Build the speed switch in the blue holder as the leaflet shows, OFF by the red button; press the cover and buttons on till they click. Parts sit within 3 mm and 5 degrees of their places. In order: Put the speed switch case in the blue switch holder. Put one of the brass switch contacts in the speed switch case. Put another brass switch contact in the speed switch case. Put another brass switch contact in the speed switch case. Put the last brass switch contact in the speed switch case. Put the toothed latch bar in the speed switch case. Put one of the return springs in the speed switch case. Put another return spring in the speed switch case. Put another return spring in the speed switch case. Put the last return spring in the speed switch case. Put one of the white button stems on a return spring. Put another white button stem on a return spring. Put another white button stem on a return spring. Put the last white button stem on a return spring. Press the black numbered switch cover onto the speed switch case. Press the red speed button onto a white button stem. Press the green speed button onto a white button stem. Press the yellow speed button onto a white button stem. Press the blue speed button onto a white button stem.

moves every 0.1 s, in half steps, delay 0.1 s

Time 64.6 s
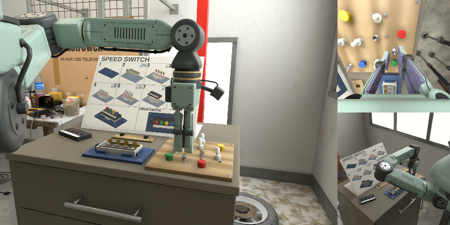C512 R510550387500600500472500404019e421487403

R498510500
R500504502
hold
hold
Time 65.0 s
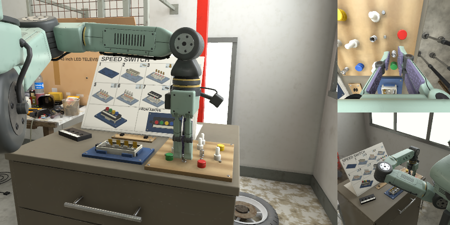C512 R510553387500600500472500404019e421488403

R500500500500500500489
hold
hold
hold
hold
